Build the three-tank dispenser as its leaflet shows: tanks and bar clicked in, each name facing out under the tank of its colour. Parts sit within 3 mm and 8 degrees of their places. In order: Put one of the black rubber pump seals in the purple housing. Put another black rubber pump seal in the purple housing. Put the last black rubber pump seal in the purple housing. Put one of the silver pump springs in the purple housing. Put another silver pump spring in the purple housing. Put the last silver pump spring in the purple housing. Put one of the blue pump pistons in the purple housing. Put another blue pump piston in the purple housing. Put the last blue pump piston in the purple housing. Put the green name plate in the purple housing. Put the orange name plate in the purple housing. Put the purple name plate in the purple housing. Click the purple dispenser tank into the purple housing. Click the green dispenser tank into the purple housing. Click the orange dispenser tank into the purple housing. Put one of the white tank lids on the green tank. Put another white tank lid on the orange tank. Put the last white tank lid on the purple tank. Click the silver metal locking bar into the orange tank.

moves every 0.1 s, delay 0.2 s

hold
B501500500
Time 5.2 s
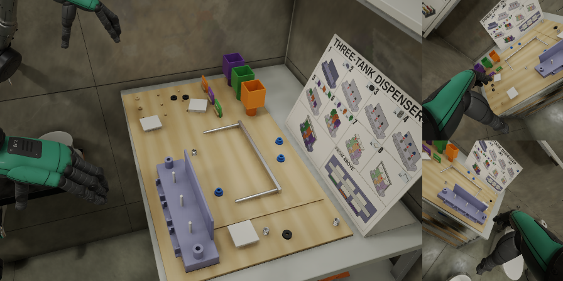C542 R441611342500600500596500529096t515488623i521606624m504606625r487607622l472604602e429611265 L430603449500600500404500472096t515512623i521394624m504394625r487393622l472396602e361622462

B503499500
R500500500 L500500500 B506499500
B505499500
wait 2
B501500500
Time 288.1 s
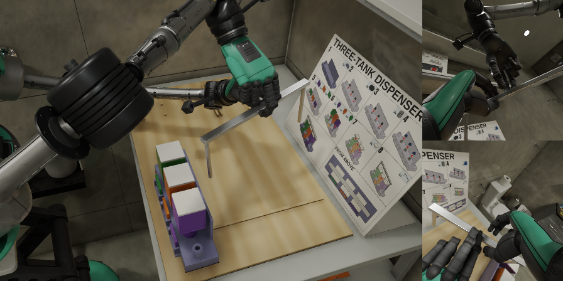C542 R523610399506600506559501420032t515523625i524570625m506570625r490540566l479539560e467565340 L530614405559500419495600496004t514464625i523446625m507443625r490458556l478459551e421640453

hold
Lt508477491
hold
Rt500506500i500495500m500495500
hold
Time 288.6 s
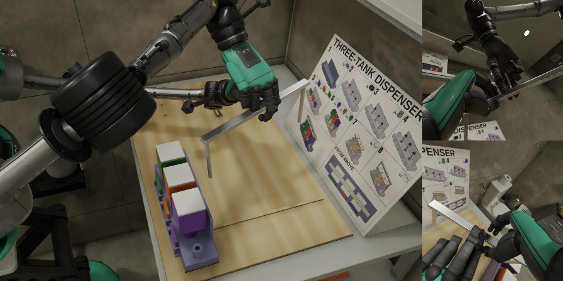C542 R523613399506600506559501420032t515523625i524570625m506570625r490540566l479539560e468566340 L530614405559500419495600496004t514464625i523446625m507443624r490458556l478459551e421640453

Rt500506500i500495500m500495500
Rt500505500i500495500m500495500
Rt500505500i500495500m500495500
Rt500505500i500495500m500495500
Rt500501500i500495500m500500499
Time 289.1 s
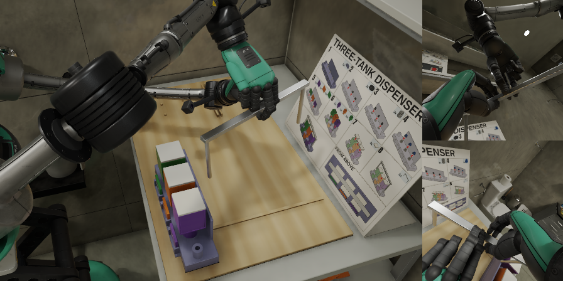C542 R523613399506600506559501420018t515531625i524564625m506563625r490540566l479539560e468566340 L530614405559500419495600496004t514464625i523446625m507444624r490458556l478459551e421640453

Rt500506498i500498499m500498499
Rt501514495i499495498m500494497r500500498l500500498
Rt502522492i498491496m499490496r500500497l501500497
Rt502522492i498490496m499490496
Rm499490496r500500497l501501497
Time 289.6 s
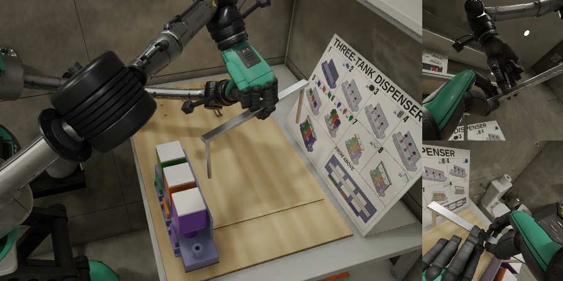C542 R523613399506600506559501420014t515533624i524561625m507562625r490540565l478539558e468566340 L530614405559500419495600496004t514464625i523445625m507444624r490458556l478459551e421640453

Rr500500497
Rl500500498
Rr500500497l500500498
Lt505482493i499508497m499508496
Rr500501497l500501498 Lt502494498i500503499m500503499
Lt500501500i500499500m500499500
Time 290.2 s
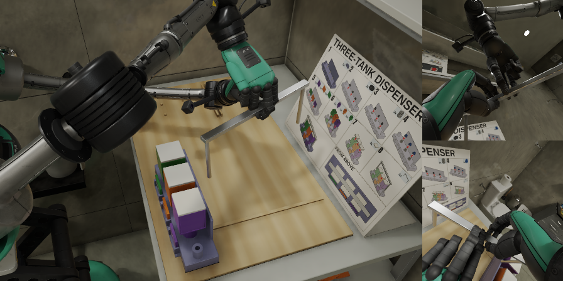C542 R523613399506600506559501420013t515533624i523561625m506561625r490540560l479540554e468566340 L530614405559500419495600496004t514464625i523445625m507444624r490458556l478459551e421640453

Lt500501500i499498500
Rr499501499l500501498 Lt500501500i499498500m500498500
Lt500502500i500497500m500498500
Lt501505500i500494500m500494500r500501501l500501501
Rr500501499 Lt501510499i501489500m500489500r500503503l501502503
Li500489500m500490500r500502506l500502505
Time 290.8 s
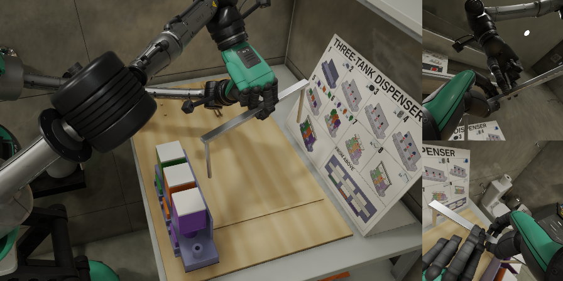C542 R523613399506600506559501420013t515533624i523561625m506561625r490541557l478541551e468566340 L530614405559500419495600496010t514467625i523443625m507441625r490458556l478459551e421640453

Li501492500
Lt500502500r500500503l500500502
Lr500500502l501500502
L498500501r500500502
L492500509r500500502
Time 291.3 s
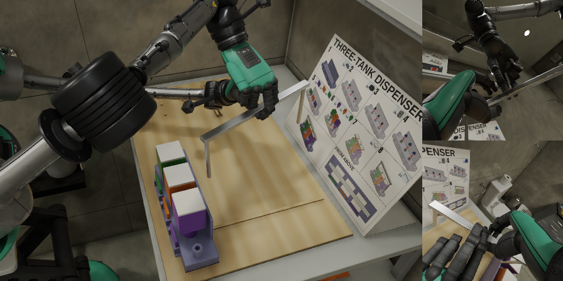C542 R523613399506600506559501420013t515533624i523561625m506561625r490542556l478542551e468566340 L530614405559500419495600496032t515477624i524430625m507430625r490460562l478461556e421640453

L485499520r500500502l500500502
L478499530r500500502
L474499536l500500502
L471499538
R499497500 L471499538
